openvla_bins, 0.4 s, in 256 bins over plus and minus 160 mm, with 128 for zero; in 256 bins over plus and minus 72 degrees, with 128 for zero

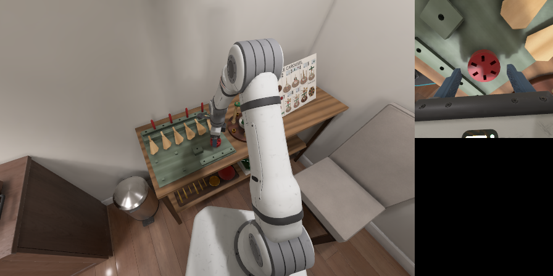R 46 2 896, 0 61 79, 18 -78 60, 80. Camera 776, 0 -61 -79

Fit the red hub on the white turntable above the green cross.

128 140 143 128 128 128 186
